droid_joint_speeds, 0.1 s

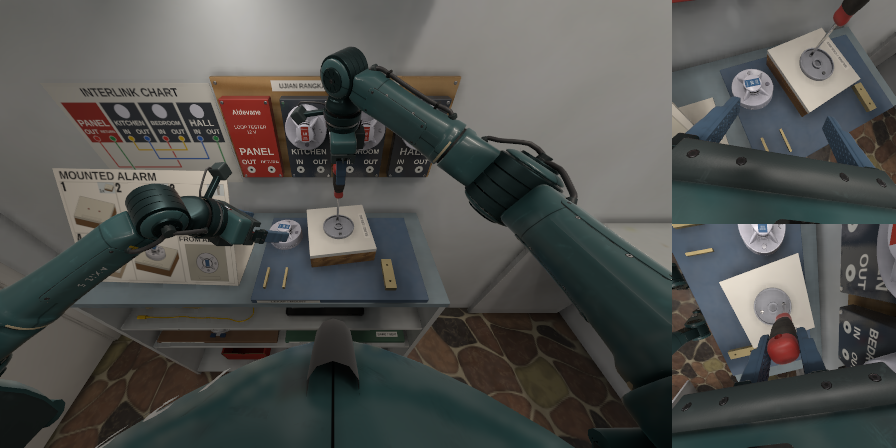R joints 83 5 -64 65 66 -104 140, 570 -14 1059, 15 2 -99, 99 4 15, 32. L joints 34 53 -36 129 -127 69 21, 464 155 993, 56 -42 -71, -59 -81 2, 105. Torso joints 420. Base. Head -1 45. Camera 113 -1 1351, 71 -1 -71, -1 -100 0

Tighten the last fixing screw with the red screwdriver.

[0.00, 0.18, -0.07, 0.37, -0.01, 0.01, -0.64, 1.00, 0.00, -0.01, 0.00, -0.01, 0.00, 0.00, 0.00, 0.05, 0.001, 0.000, 0.000, 0.00, 0.00, 0.00]
